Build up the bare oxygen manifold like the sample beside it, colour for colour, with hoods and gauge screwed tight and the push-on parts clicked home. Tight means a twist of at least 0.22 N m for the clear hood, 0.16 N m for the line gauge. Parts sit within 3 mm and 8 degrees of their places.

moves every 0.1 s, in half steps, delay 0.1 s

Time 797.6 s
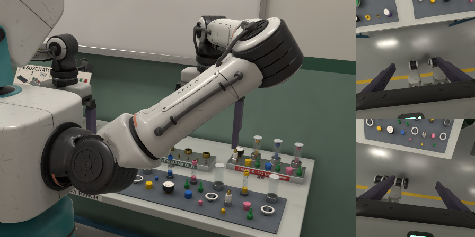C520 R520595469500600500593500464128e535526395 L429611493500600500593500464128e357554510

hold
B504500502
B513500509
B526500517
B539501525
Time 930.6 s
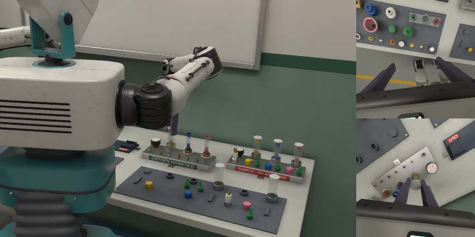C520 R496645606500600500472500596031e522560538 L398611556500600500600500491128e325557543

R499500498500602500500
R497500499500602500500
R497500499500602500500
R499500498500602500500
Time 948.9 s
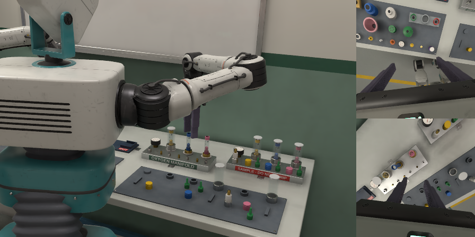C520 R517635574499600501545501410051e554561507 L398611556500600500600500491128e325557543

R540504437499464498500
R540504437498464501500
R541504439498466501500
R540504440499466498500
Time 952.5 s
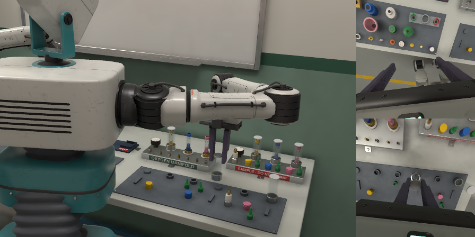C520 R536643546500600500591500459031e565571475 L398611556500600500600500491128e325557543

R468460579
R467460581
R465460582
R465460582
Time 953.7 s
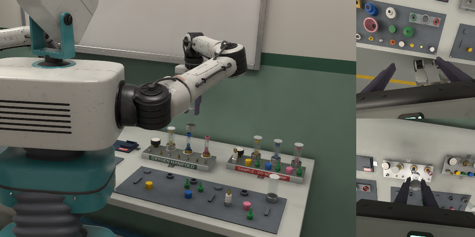C520 R515621596500600499591500459031e539555524 L398611556500600500600500491128e326557543

R497566513
R500580504
R500576500
R500556500
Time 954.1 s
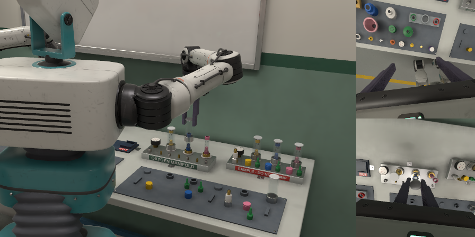C520 R514637599500600500591500459031e537562528 L398611556500600500600500491128e326557543

R500534500
R500514500
hold
R500500500
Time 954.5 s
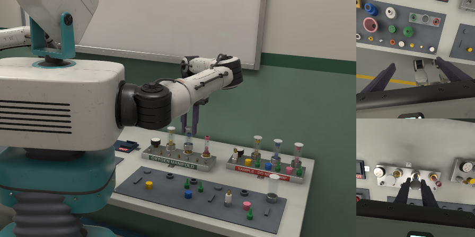C520 R514642599500600500591500459031e537564528 L398611556500600500600500491128e325557543

hold
R500500500
R500502500
R500506500
R500510500
R500510500
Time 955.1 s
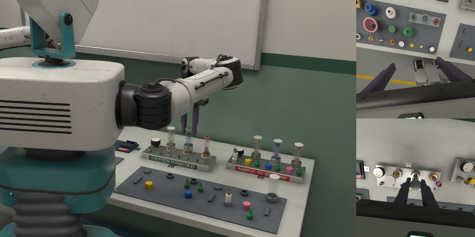C520 R514643599500600500591500459031e537565528 L398611556500600500600500491128e325557543

R500510500
R500512500
hold
hold
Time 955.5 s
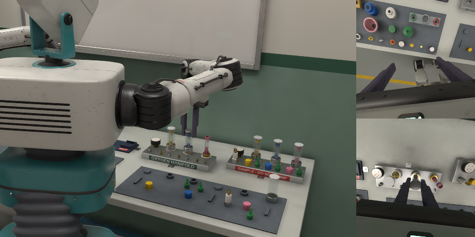C520 R514645599500600500591500459031e537566529 L398611556500600500600500491128e326557543

hold
R500506500500546500500
R500506500500590500500e498494501
R500506500500606500500
R500506500500608500500
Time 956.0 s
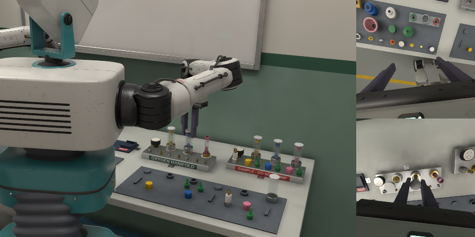C520 R514645599500600500573500432031e537565529 L398611556500600500600500491128e326557543

R500506500500606500500
R500506500500606500500e496490502
R500506500500608500500
R500506500500608500500
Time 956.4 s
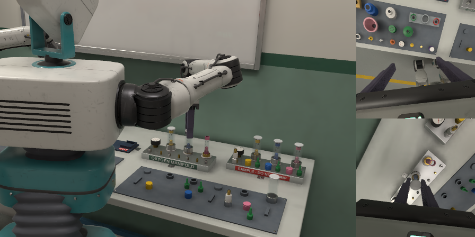C520 R514645599500600500501500400031e536564529 L398611556500600500600500491128e325557543

R500504500500608500500
R500504500500608500500
R500504500500608500500
R500504500500606500500
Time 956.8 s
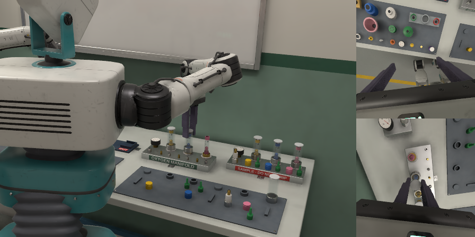C520 R514645599500600500428500430031e536563529 L398611556500600500600500491128e325557543

R500504500500606500500e497490499
R500504500500608500500
R500504500500608500500
R500504500500608500500
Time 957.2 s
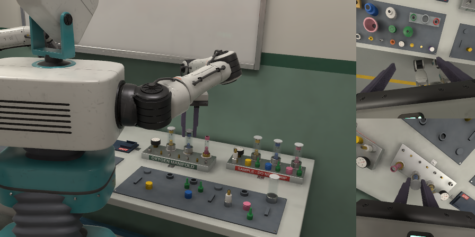C520 R514645599500600500400500504031e535561529 L398611556500600500600500491128e325557543

R500504500500608500500e497490499
R500504500500608500500
R500504500500608500500
R500504500500606500500
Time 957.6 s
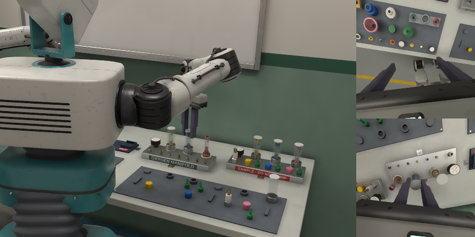C520 R514645599500600500442500582031e535559529 L398611556500600500600500491128e325557543

R500504500500606500500e496490500
R500504500500608500500
R500504500500608500500e500500500
R500504500500608500500
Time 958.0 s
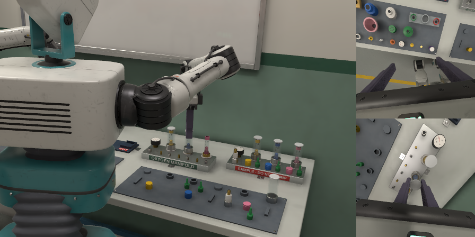C520 R514645599500600500509500600031e534557530 L398611556500600500600500491128e325557543

R500504500500608500500
R500504500500600500500
R500504500500562500500
R500504500500522500500
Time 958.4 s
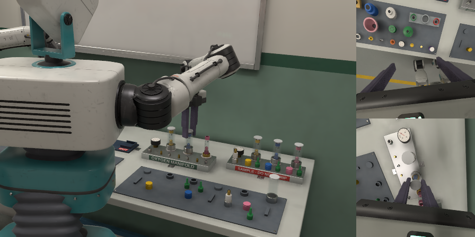C520 R514645599500600500577500564031e534557530 L398611556500600500600500491128e325557543

hold
hold
R500504500500500500510
hold
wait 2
